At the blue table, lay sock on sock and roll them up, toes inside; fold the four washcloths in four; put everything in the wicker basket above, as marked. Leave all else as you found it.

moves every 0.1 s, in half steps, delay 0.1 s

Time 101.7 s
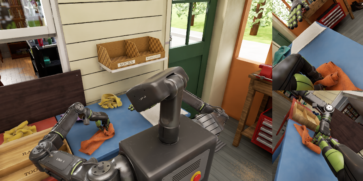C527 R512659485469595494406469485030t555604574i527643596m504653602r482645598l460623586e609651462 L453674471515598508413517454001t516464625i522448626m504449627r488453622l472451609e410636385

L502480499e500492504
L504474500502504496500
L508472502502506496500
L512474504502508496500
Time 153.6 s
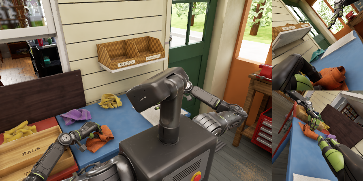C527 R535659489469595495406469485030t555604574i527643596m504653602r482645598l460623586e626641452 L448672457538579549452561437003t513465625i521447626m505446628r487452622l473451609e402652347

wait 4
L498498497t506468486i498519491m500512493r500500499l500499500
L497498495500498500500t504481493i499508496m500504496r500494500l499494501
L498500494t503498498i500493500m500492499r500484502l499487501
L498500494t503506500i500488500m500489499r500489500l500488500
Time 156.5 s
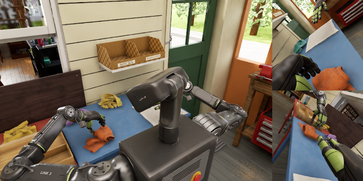C527 R535659490469595495406469485030t555604574i527643596m504653602r482645598l460623586e626641452 L447660456513598515429520433050t515486624i521421625m504421625r487420622l473418609e399632363

L523484521481510522500
L525488524481510522500
L525490524483508518500
L521494522487508513500
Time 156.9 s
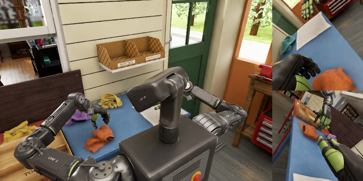C527 R535659490469595495406469485030t555604574i527643596m504653602r482645598l460623586e626641452 L452658462496600498422496438050t515486624i521421625m504421625r487420622l473418609e406623382

L514496515492506510500
L509498506496502505500
hold
hold
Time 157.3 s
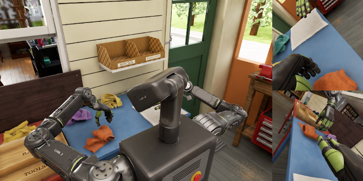C527 R535659490469595495406469485030t555604574i527643596m504653602r482645598l460623586e626641452 L454657464492599494421490440050t515486624i521421625m504421625r487420622l473418609e409621387

L503502501499502503500t500501500i500499500m500499500r500499500l500499500
L509510504498502504500
L516520506496502505500
L517528508494504509500
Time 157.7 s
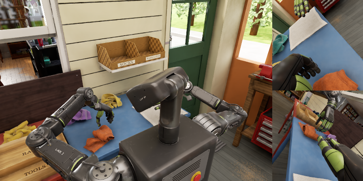C527 R535659490469595495406469485030t555604574i527643596m504653602r482645598l460623586e626641452 L455659465490599493420488441051t515486624i521420625m504420625r487419622l473417609e410621388

L514532508494504509500
L509532504494504509500
L504534500
L502534499
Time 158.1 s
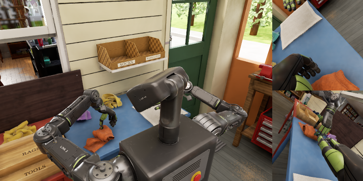C527 R535659490469595495406469485030t555604574i527643596m504653602r482645598l460623586e626641452 L458668467483598488420479444052t515486624i521420625m504420625r487419622l473417609e414623394

L501536497
L498534497e500510500
L499526498
L499516498
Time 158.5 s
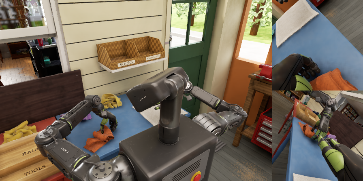C527 R535659490469595495406469485030t555604574i527643596m504653602r482645598l460623586e626641452 L458674467483598488420479444052t515487624i521420625m504420625r487419622l473417609e414625393

L501508497
hold
hold
hold
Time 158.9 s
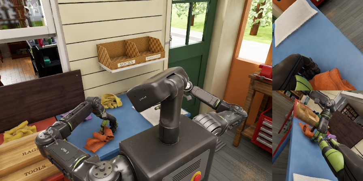C527 R535659490469595495406469485030t555604574i527643596m504653602r482645598l460623586e626641452 L458676467483598488420479444052t515487624i521420625m504420625r487419622l473417609e414626393

Lt500495500i500504500m500505500r500505500l500505500
Li500505500
L498500497t500495500i500505500m500505500r500505500l500505500
Lt500496500i500504500m500505500r500506500l500505500
Lt500496500i500504500m500505500r500506500l500505500
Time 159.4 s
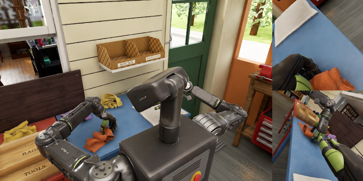C527 R535659490469595495406469485030t555604574i527643596m504653602r482645598l460623586e626641452 L458676466483598488420479444042t515483624i521425625m504425625r487425622l473423609e413626393

Lt500496500i500504500m500505500r500506500l500505500
Lt500496500i500504500m500505500r500506500l500505500
Lt500495500i500504500m500505500r500506500l500505500
Lt500495500i500504500m500505500r500506500l500505500
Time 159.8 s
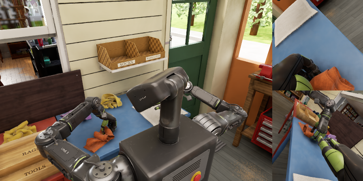C527 R535659490469595495406469485030t555604574i527643596m504653602r482645598l460623586e626641452 L458676466483598488420479444033t515479625i521430625m504432625r487433622l472430609e413626393

Lt500495500i500504500m500505500r500506500l500505500
Lt500494500i500504500m500505500r500506500l500505500
Lt500494500i500504500m500505500r500506500l500505500
Lt500494500i500504500m500505500r500506500l500505500
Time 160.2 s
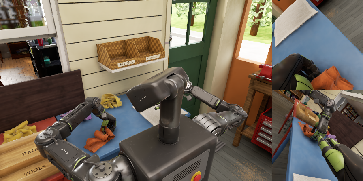C527 R535659490469595495406469485030t555604574i527643596m504653602r482645598l460623586e626641452 L458676466483598488420479444021t515473625i521436625m504439626r487441622l472437609e413626393

Lt500493500i500505500m500506500r500506500l500505500
Lt500493499i500505500m500506499r500506499l500505500
Lt500492499i500505500m500506499r500506499l500505500
Lt500491499i500506500m500506500r500506500l501506500
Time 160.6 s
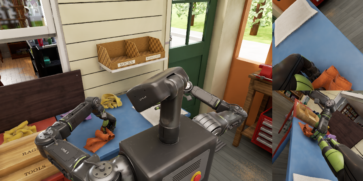C527 R535659490469595495406469485030t555604574i527643596m504653602r482645598l460623586e626641452 L458676466483598488420480444012t515469625i521440626m504444626r487449622l472444609e413626393

L499498498t500496499i500506499l501506500
Li500508499m500507499l500506500
Li500508499m500508498
Li500507499
